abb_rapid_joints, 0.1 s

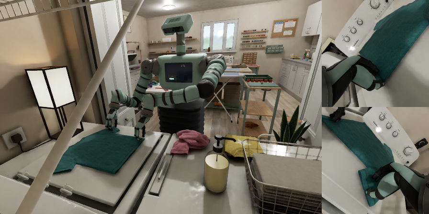R joints 6 24 5 120 54 -104 42, 423 -319 31, 0 -1 -100, 100 0 0, 31, tips 13 18 104, 18 61 106, 4 61 105. L joints 77 13 -83 84 62 -88 113, 474 -95 32, 0 0 -100, -99 14 0, 24, tips 12 -21 105, 18 -58 105, 4 -58 105. Torso joints 342. Base. Camera 1094 303 470, -86 -38 -35, -38 92 -6
T_ROB_R: MoveAbsJ [5.7,24.3,5.0,120.4,54.1,-103.8,41.6], vmax, fine, tool0;
T_ROB_R: g_MoveTo 30.8;
T_ROB_R: Set_thumb [12.8,17.7,104.0];
T_ROB_R: Set_index [17.5,61.1,105.6];
T_ROB_R: Set_middle [3.6,61.1,105.2];
T_ROB_L: MoveAbsJ [76.6,13.5,-83.1,83.5,62.5,-87.7,113.3], vmax, fine, tool0;
T_ROB_L: g_MoveTo 23.9;
T_ROB_L: Set_thumb [12.4,-21.3,104.7];
T_ROB_L: Set_index [17.6,-57.6,105.2];
T_ROB_L: Set_middle [3.6,-58.1,105.3];
Set_torso [342.1];
Set_base [0.0,0.0,0.0];

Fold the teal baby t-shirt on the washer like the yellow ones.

T_ROB_R: MoveAbsJ [5.3,24.3,4.9,120.2,53.7,-103.0,41.1], vmax, fine, tool0;
T_ROB_R: Set_thumb [12.9,17.4,104.0];
T_ROB_R: Set_index [17.5,60.6,104.8];
T_ROB_R: Set_middle [3.6,61.2,105.0];
T_ROB_L: MoveAbsJ [76.3,13.4,-83.4,83.3,62.0,-87.3,113.2], vmax, fine, tool0;
T_ROB_L: g_MoveTo 24.4;
T_ROB_L: Set_thumb [12.4,-21.0,104.7];
T_ROB_L: Set_index [17.6,-57.8,105.3];
T_ROB_L: Set_middle [3.6,-58.3,105.4];
Set_base [0.1,0.0,0.0];
